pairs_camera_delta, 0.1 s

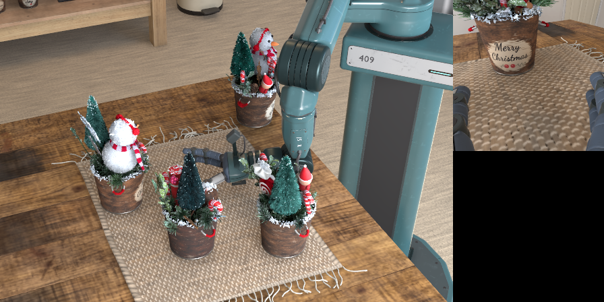R -79 45 1585, -99 11 3, -5 -59 81, 106, tips 0 -64 122, 10 63 123, -10 63 123. Camera 1021, 2 -81 -59

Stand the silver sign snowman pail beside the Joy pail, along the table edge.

position x=-22 y=+9 z=-13 rotation rx=+0.1 ry=-4.0 rz=-3.0 index index_x=+0 index_y=+0 index_z=+0
